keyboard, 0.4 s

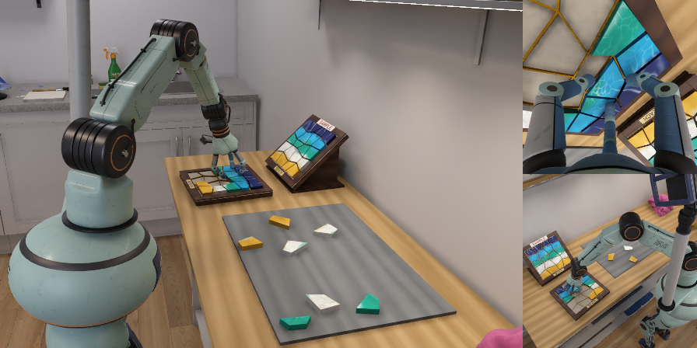R -96 606 1605, 21 96 20, 85 -28 45, 52, tips 0 -33 146, 30 18 147, -30 17 146. Base. Camera 654, 1 36 93, 100 -1 0

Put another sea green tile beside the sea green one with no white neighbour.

> r11 s1 z2 thumb 0 -1 0
